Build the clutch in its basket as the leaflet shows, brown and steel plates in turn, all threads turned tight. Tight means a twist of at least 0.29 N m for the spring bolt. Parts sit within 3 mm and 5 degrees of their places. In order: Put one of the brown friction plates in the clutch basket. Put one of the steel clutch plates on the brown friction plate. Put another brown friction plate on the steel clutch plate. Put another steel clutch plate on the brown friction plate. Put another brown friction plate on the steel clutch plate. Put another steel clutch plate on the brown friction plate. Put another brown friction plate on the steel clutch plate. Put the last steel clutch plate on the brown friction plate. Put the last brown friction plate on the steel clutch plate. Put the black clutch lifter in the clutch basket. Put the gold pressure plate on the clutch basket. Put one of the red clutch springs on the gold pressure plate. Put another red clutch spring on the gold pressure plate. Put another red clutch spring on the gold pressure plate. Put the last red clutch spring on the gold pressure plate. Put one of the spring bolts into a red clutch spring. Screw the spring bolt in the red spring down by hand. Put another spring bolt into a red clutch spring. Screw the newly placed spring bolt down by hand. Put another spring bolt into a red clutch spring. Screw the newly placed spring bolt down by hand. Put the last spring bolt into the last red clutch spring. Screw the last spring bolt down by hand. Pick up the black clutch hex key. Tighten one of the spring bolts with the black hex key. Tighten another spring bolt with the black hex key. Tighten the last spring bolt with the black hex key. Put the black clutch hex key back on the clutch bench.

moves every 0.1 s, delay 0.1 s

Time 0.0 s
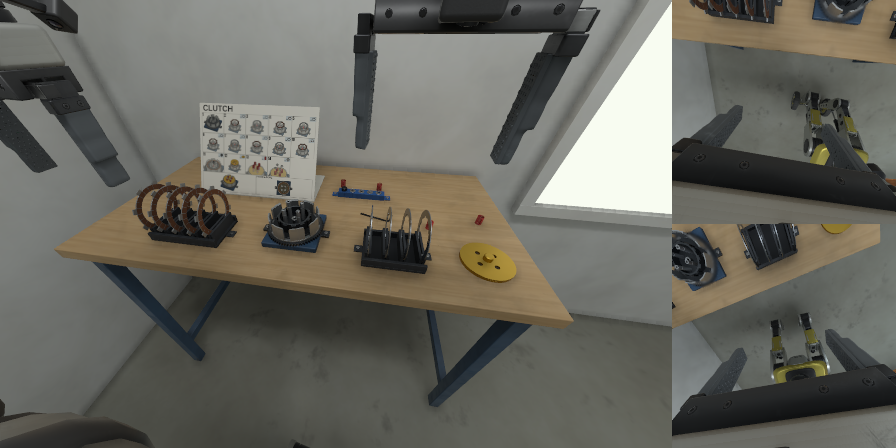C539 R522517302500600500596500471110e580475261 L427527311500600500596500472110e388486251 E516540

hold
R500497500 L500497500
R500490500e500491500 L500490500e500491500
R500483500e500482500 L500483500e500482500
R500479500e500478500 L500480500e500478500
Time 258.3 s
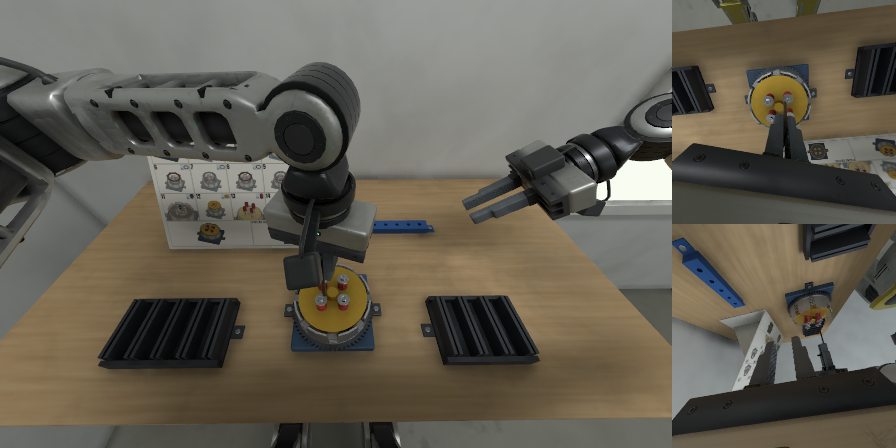C547 R556562320423564500500500400022e629529254 L497569295500600500402500521004e426520306 E500547

L505499504500442500500e503491500
L505499503500442500500e503490500
L505498503500442500500e504489499
L505499503500442500500
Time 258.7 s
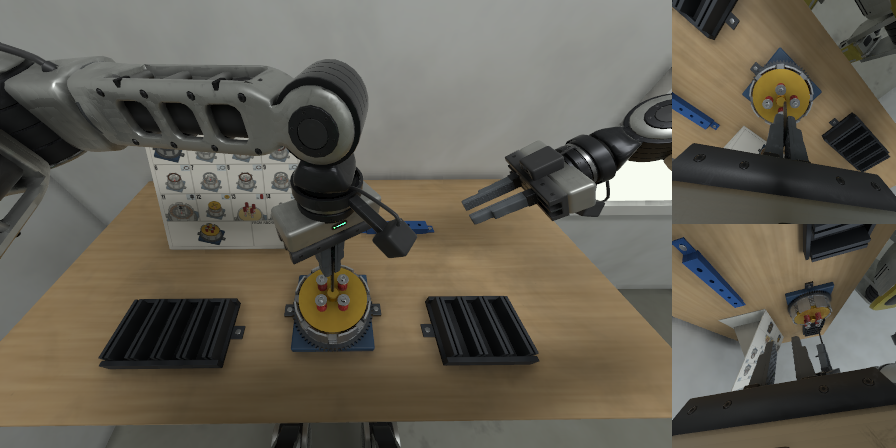C547 R556563320423564500500500400022e629529254 L499569296500600500420500440004e428517306 E500547

L504499504500442500500
L504500504500442500500
L504501503500442500500
L504501503500441500500e504490499
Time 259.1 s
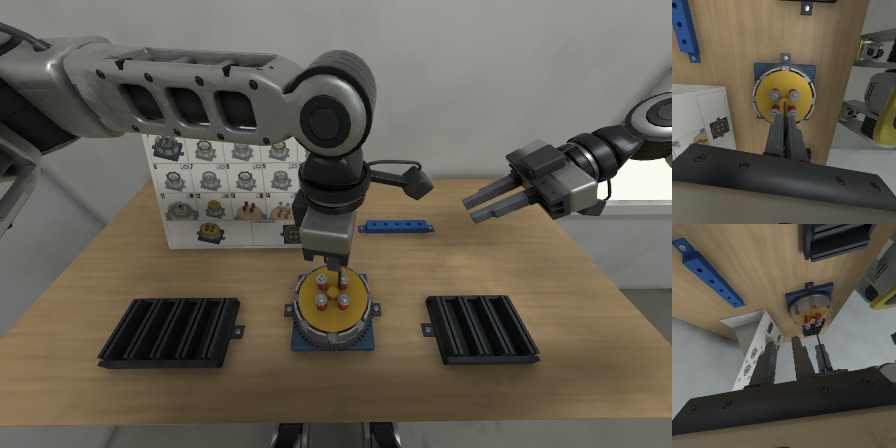C547 R556562320423564500500500400022e629529254 L501568298500600500503500400004e430512306 E500547

L504500503500441500500e504490499
L503500503500442500500e503491499
L503501502500442500500
L503501502500442500500
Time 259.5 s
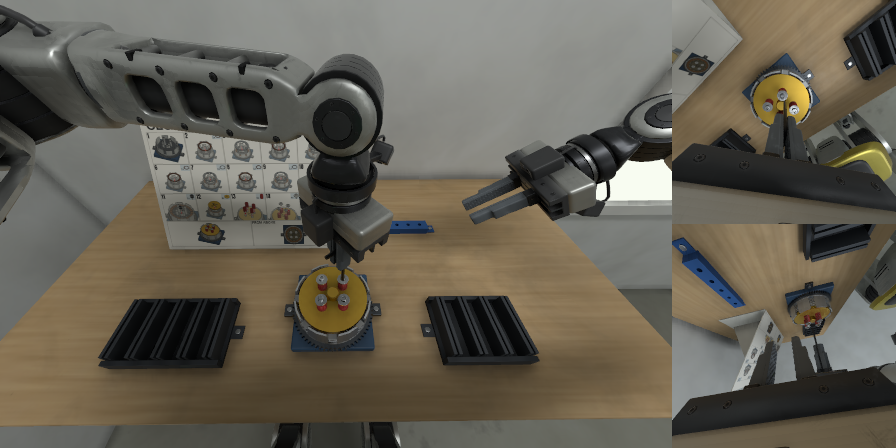C547 R556563320423564500500500400022e629529254 L503569299500600500578500437004e431509306 E500547

L503501503500442500500e503490498
L504501503500442499500
L503501502500442500500
L503501502500442500500e504489497
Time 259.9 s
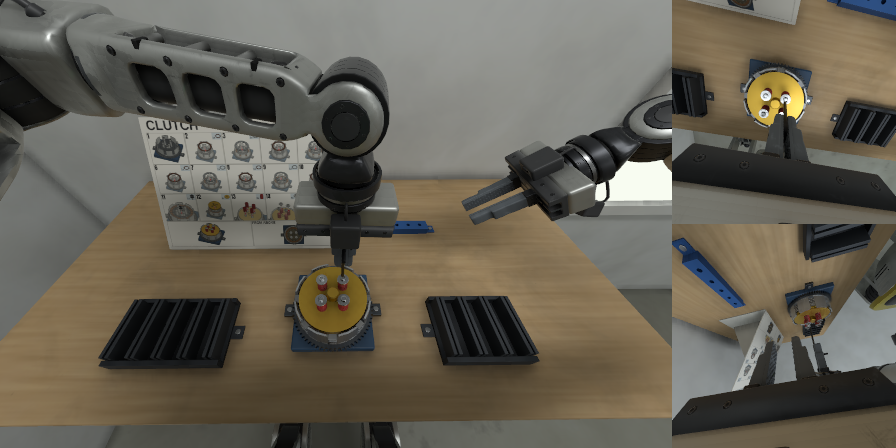C547 R556563320423564500500500400022e629529254 L504569300500600500600500507004e432506305 E500547

L503501503500444500500
L503501502500453500500
L502501501500465500500
L501500501500481500500
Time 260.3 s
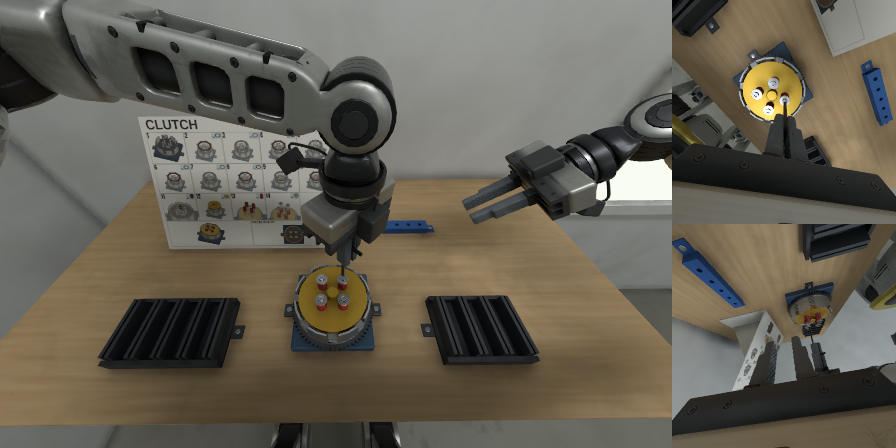C547 R556562320423564500500500400022e629529254 L505569301500600500565500576004e434502304 E500547

hold
hold
hold
L500502500
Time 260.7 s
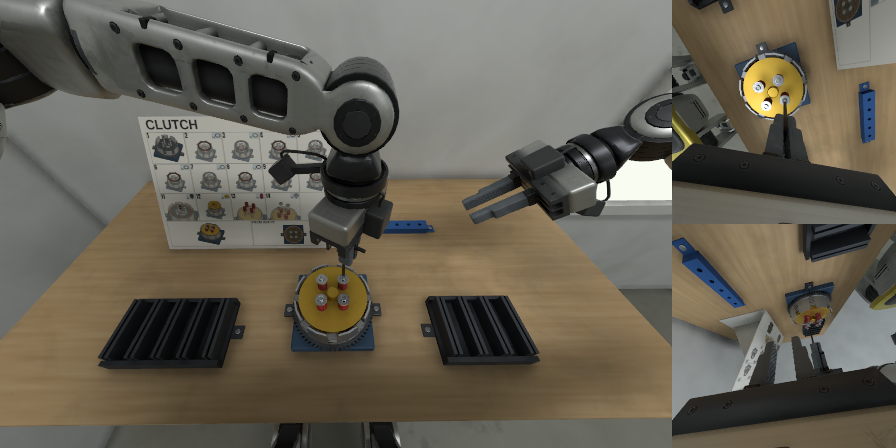C547 R556562320423564500500500400022e629529254 L506569301500600500551500586004e435501304 E500547

L499505500
L499507500
L500507500500503500500
L499505499500522500500
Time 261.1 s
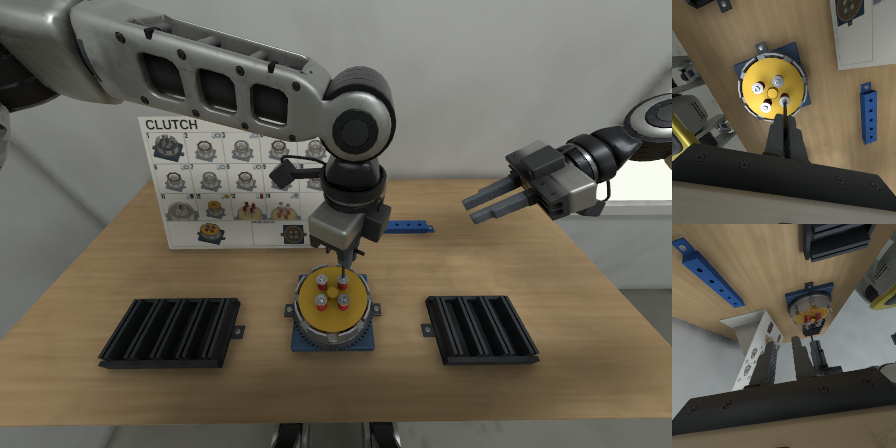C547 R556562320423564500500500400022e629529254 L506571302500600500553500585004e435502304 E500547

L498504499500544500500e497507502
L498504499500555500500e496508502
L497504499500556500500e496512503
L497504500500556500500e496512503
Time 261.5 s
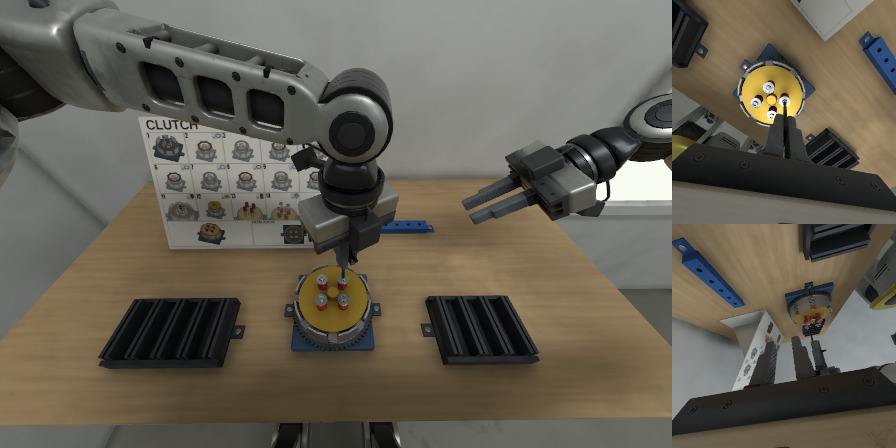C547 R556562320423564500500500400022e629529254 L505571301500600500595500530004e433506305 E500547

L497504500500557500500e496510502
L497504501500557500500e496511502
L498504501500557500500e496511502
L498504502499557500500e497510502
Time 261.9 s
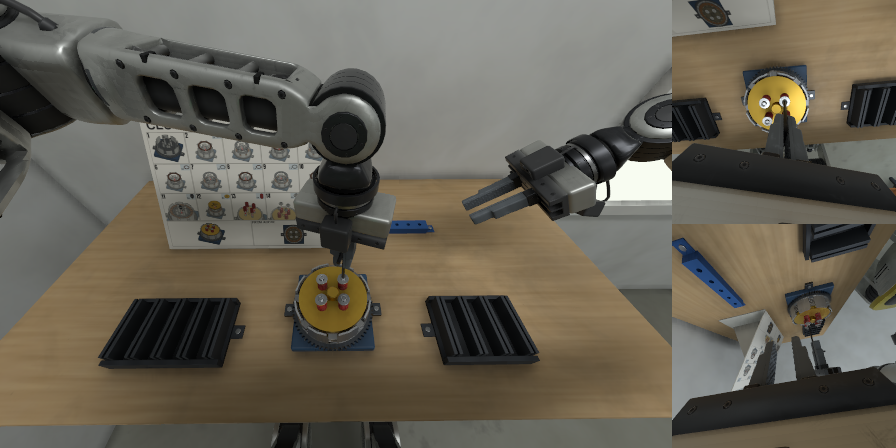C547 R556562320423564500500500400022e629529254 L504571301500600500592500460004e432508306 E500547

L498504502500557500500e498511502
L499504503500557500500e498510502
L499504503500557500500e499508501
L500504503499557500500
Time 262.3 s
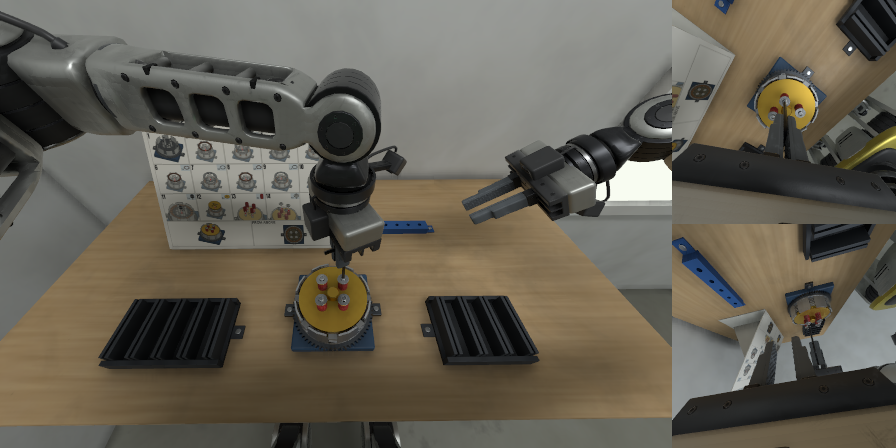C547 R556562320423564500500500400022e629529254 L503571302500600500532500405004e431512306 E500547

L501504503499553500500
L501504501500534500500
hold
hold
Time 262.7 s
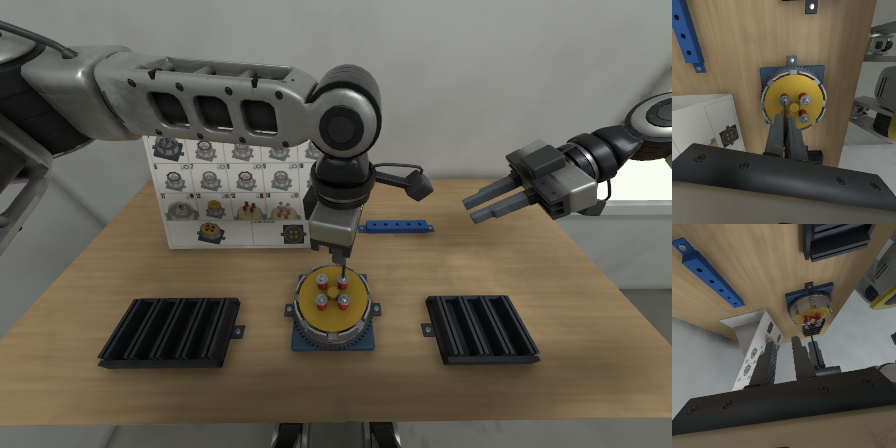C547 R556562320423564500500500400022e629529254 L503571303499600500473500404004e431514307 E500547

L500504500
L500504500499504499500
L501504501499518500500
L501504501500533500500
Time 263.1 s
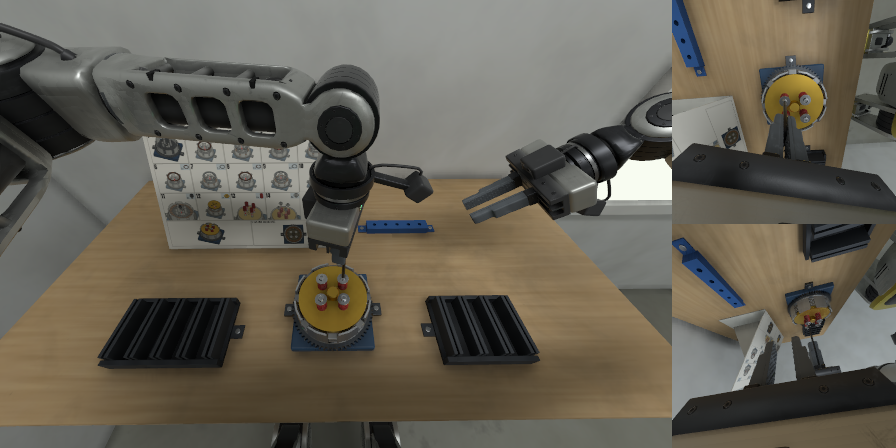C547 R556562320423564500500500400022e629529254 L503571303500600500468500405004e431515307 E500547

L502504501500541500500e501503501
L502504501500540500500
L501504500499526500500
L500504500499511500500
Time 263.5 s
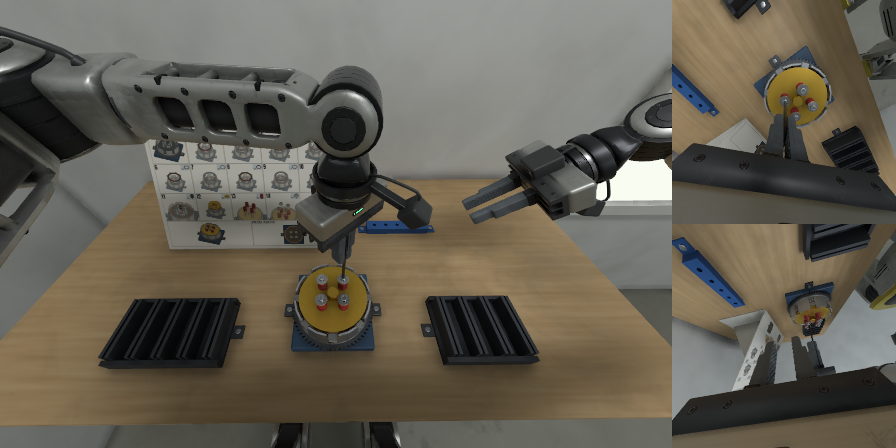C547 R556562320423564500500500400022e629529254 L503571304500600500424500435004e431516307 E500547

hold
hold
L501504500500517500500
L502504500500535500500
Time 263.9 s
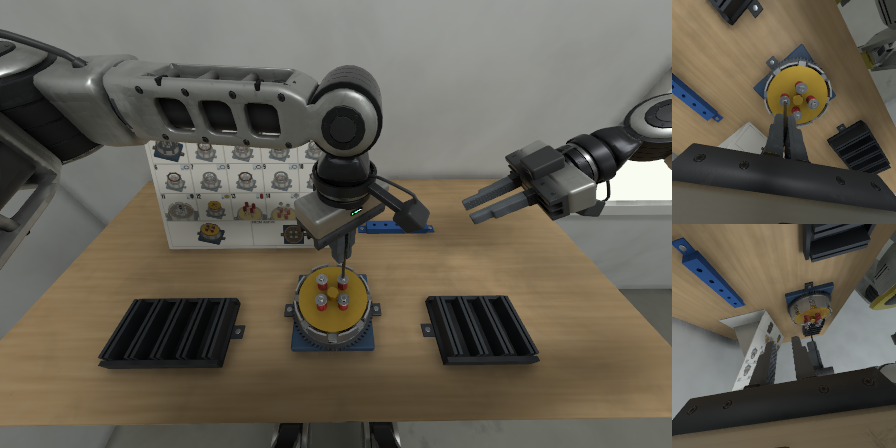C547 R556562320423564500500500400022e629529254 L503571304500600500416500446004e431517307 E500547

L502504500500543500500
L502504500500540500500
L501504500499526500500
hold
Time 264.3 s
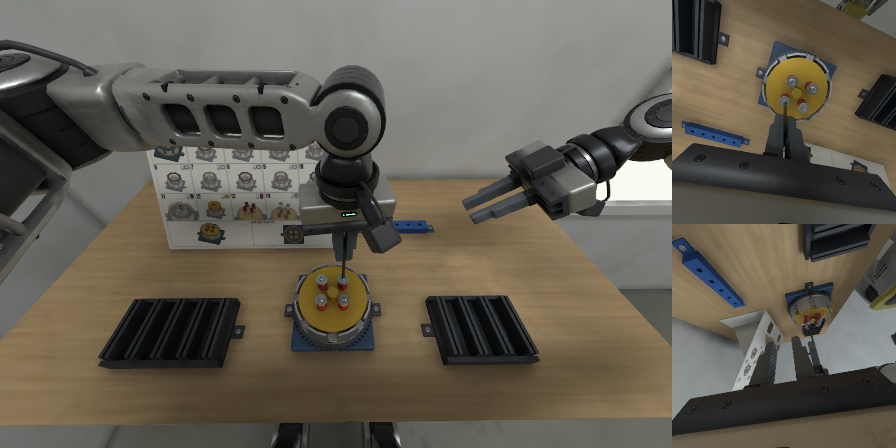C547 R556562320423564500500500400022e629529254 L504571304500600501400500492004e432518308 E500547

hold
hold
L501504499500518500500e502499500
L502504499500535500500
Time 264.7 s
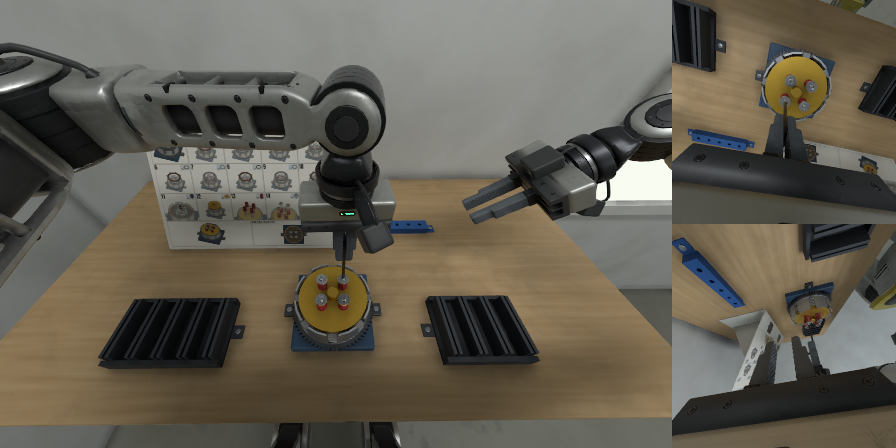C547 R556562320423564500500500400022e629529254 L504571304500600500400500499004e432519308 E500547

L502503499500542501500
L502501499500540500500
L501501499500526500500
L500501499500510500500
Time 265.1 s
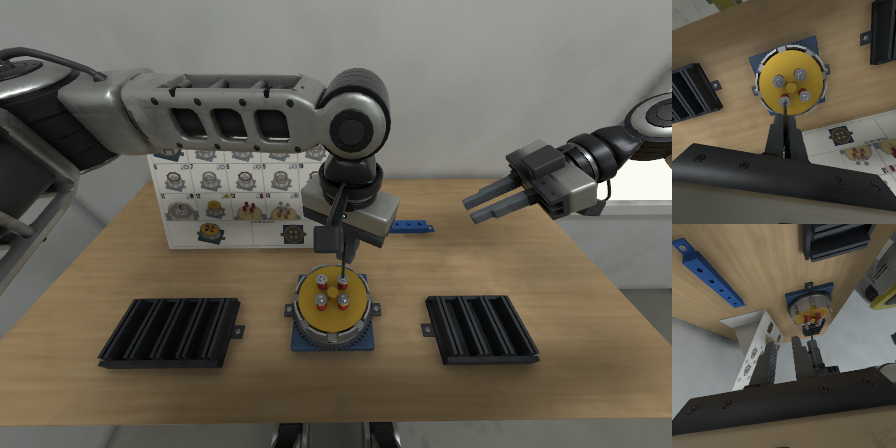C547 R556562320423564500500500400022e628529254 L505572304500600500415500552004e433520308 E500547

hold
hold
L500501499500511500500
L500501499500521500500
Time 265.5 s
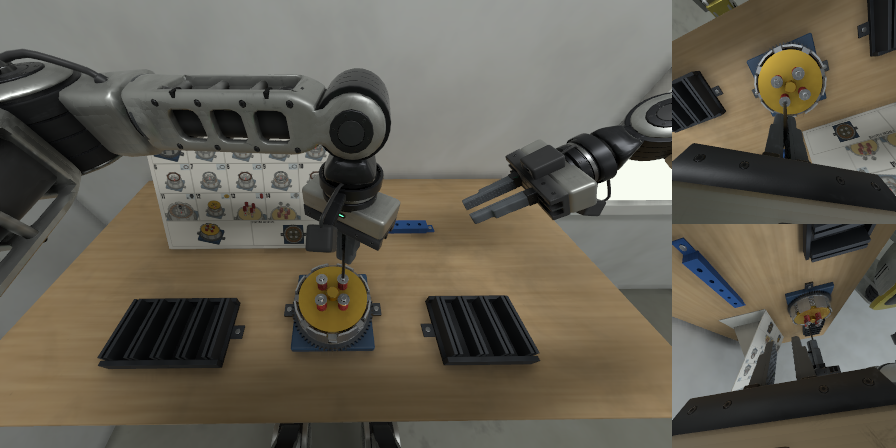C547 R556562320423564500500500400022e629529254 L505572304500600501417500556004e433520308 E500547

L501501499500526500500
L500501499500525501500
L500501499500516501500e501497500
hold
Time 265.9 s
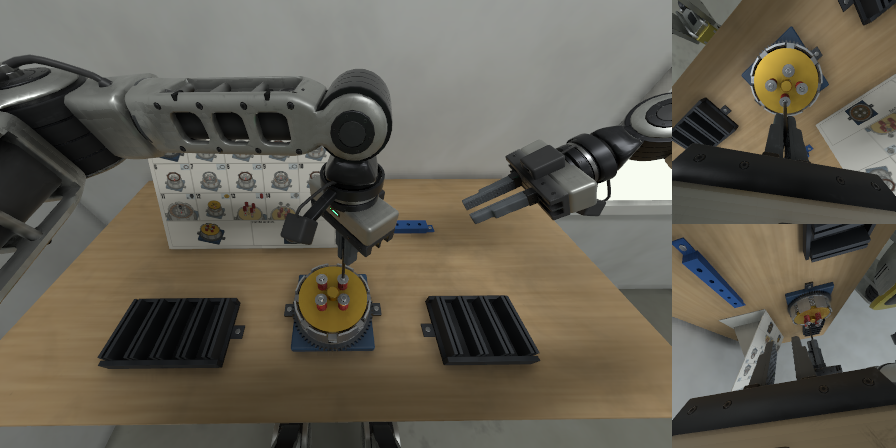C547 R556562320423564500500500400022e629529254 L505572303500600500440500580004e433521308 E500547

hold
hold
L499501500500494500500
L499501501500487500500
